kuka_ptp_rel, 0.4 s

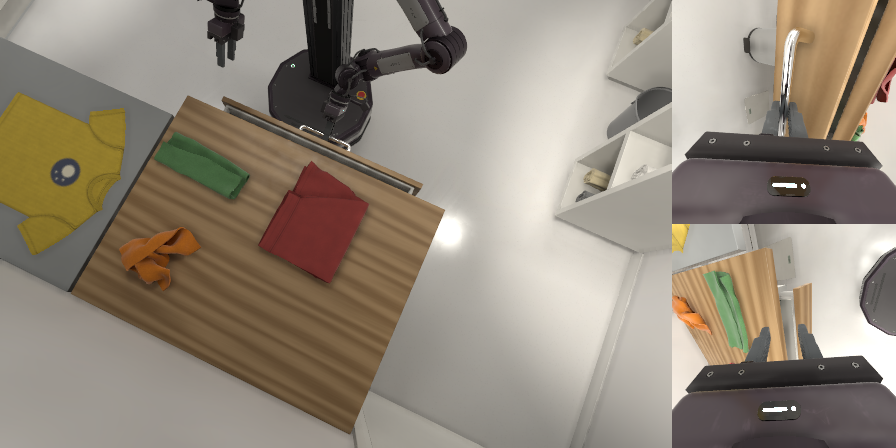R joints 120 20 -119 140 -71 -21 118, 377 -94 983, 49 -2 -87, -87 3 -49, 40. L joints 43 59 -123 112 57 -46 -27, 388 231 762, 77 1 -64, 64 1 77, 12. Torso joints 752. Base. Camera 870 490 2011, -18 -8 -98, -43 90 0

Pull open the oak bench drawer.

R: PTP_REL {A1 -0.19, A2 -0.10, A3 -0.17, A4 -0.14, A5 0.09, A6 -0.24, A7 -0.05}
L: PTP_REL {A1 -10.30, A2 -0.08, A3 1.73, A4 1.74, A5 11.78, A6 4.06, A7 -10.17}
L: GRIP(0.1)
SET_torso({t1 1.2})
